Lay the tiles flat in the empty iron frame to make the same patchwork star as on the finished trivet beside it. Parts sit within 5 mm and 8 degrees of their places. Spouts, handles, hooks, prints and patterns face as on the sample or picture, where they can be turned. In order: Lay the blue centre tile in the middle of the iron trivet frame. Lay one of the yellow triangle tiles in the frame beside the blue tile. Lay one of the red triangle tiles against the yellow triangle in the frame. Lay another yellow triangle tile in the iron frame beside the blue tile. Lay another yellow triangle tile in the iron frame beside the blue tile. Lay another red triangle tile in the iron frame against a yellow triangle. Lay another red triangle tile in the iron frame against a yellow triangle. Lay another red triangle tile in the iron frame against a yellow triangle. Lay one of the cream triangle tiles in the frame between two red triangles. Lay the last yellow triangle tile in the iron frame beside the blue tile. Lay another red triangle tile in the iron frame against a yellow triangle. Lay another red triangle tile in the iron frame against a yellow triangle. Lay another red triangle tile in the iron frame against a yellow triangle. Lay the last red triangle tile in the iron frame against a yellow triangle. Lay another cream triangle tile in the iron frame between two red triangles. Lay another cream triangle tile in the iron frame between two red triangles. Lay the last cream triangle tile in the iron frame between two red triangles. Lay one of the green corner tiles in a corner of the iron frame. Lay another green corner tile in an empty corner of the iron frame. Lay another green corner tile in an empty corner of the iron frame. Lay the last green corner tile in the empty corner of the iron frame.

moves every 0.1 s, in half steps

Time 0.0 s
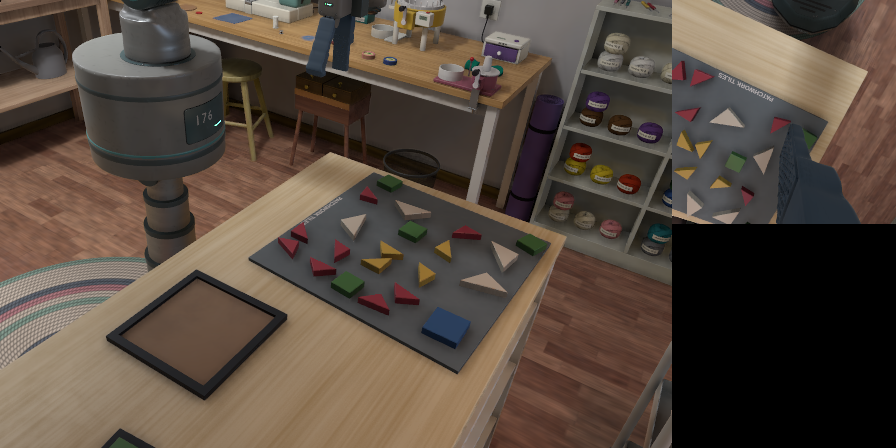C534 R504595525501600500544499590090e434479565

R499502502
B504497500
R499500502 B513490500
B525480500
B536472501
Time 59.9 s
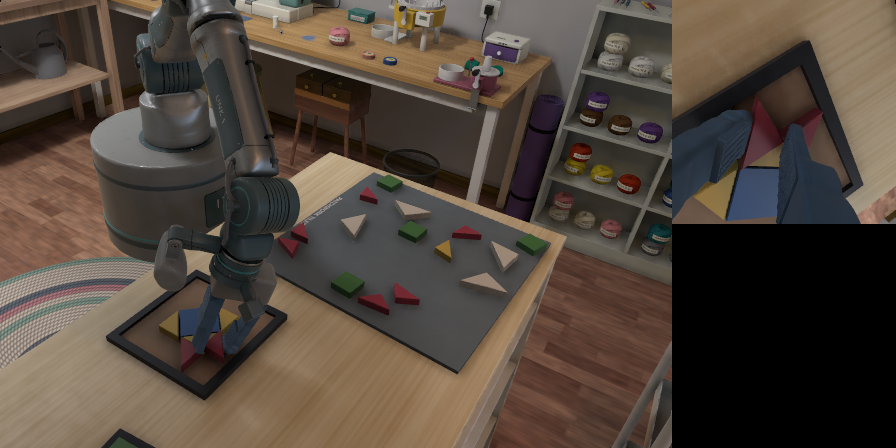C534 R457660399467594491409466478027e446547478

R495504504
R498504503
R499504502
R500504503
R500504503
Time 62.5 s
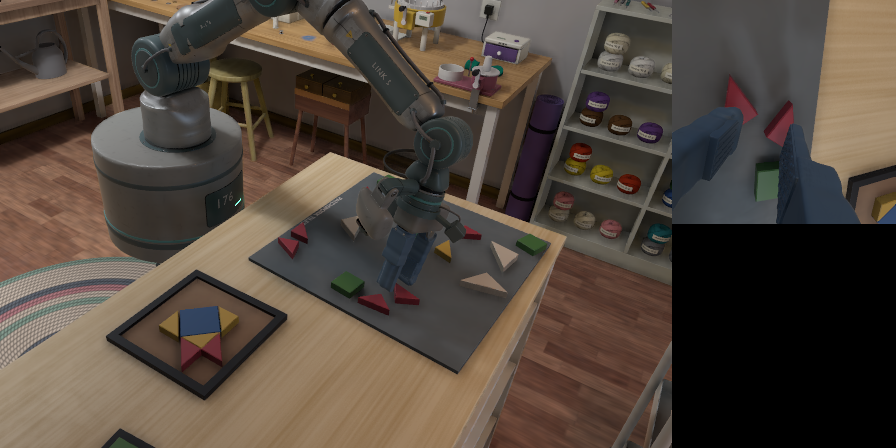C534 R528654432477595481427470439034e477550499

R542510520501490496500
R516504509501494498500
hold
hold
hold
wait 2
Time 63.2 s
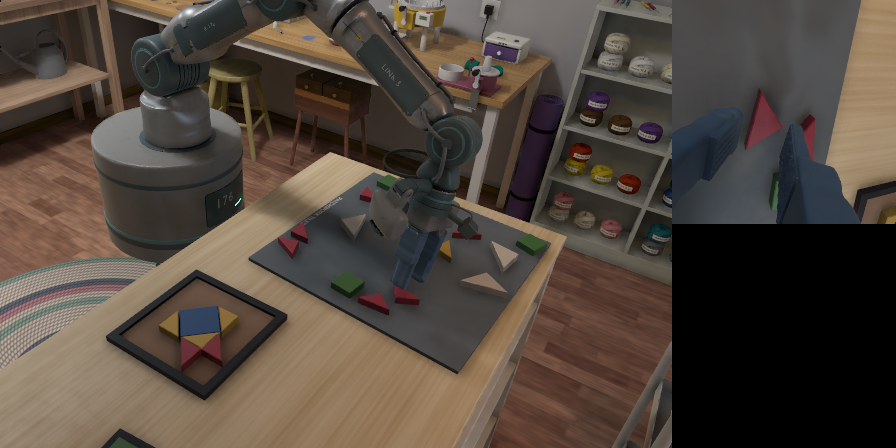C534 R534655435479596481430471434034e480551500

R497502498
hold
hold
hold
R494512501
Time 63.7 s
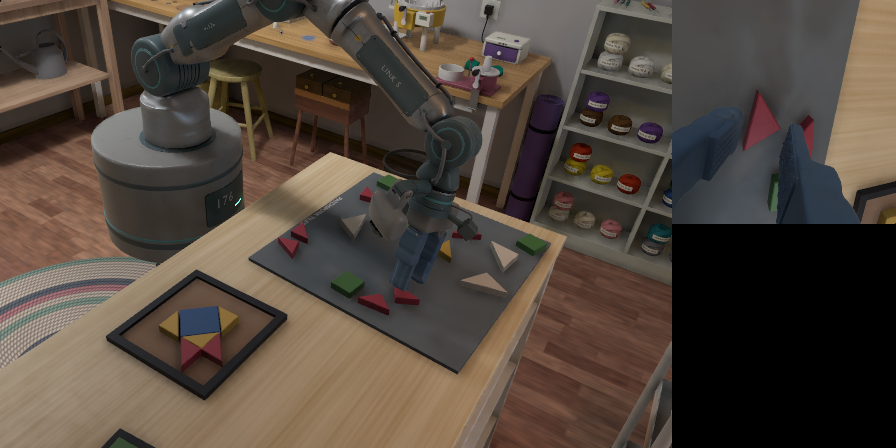C534 R534655434479596481430471435034e480552500

R491524499
R491530496
R494526495
R495518496
R497512500
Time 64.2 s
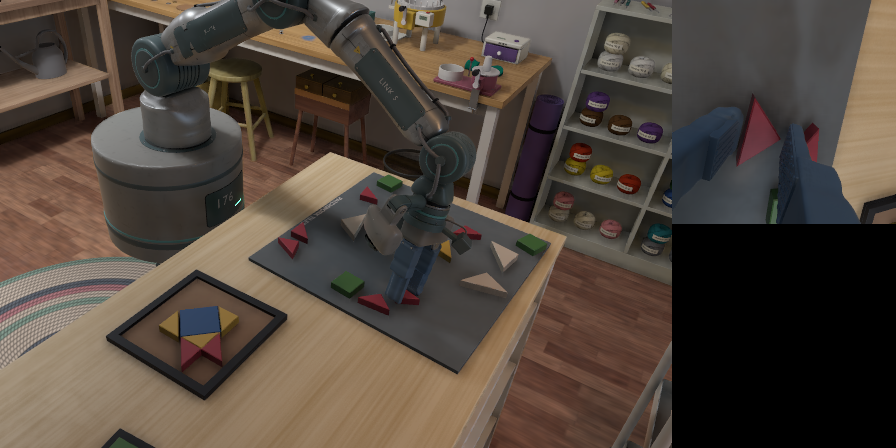C534 R532661433479596481430471435034e480554498

hold
hold
hold
R499502502500500500490
hold
hold
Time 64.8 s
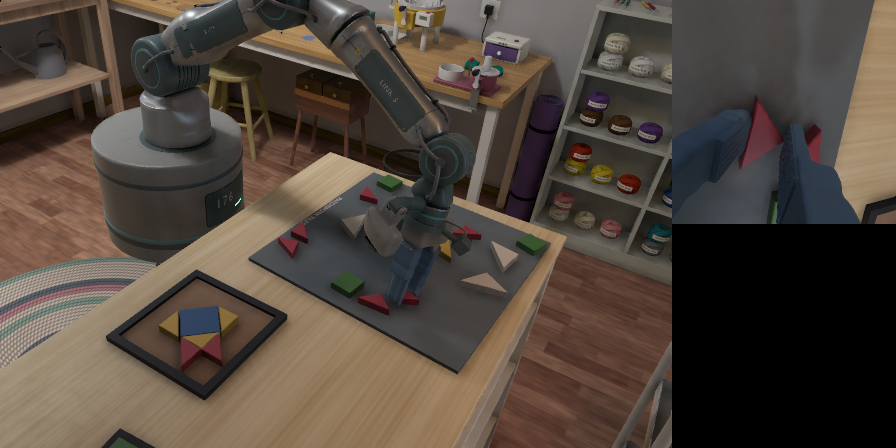C534 R532662433479596481430471435028e480554498

R497500500
R497498500
R497488500498500499496
R496478502
R492470501500502500500
